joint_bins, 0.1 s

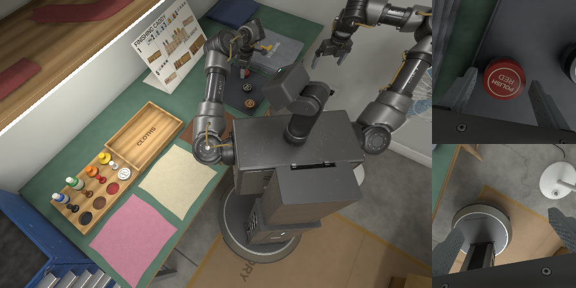R joints -47 144 63 107 -79 32 151, 504 -266 192, 0 0 -100, 10 -100 0, 110. L joints 110 -7 -132 58 -61 38 -136, 648 73 40, 0 0 -100, -91 41 0, 68. Torso joints 588. Base. Camera -249 247 958, 46 1 -89, -6 -100 -4

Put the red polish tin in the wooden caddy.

128 128 128 128 128 128 128 255 128 128 128 127 128 128 128 157 128 128 128 128
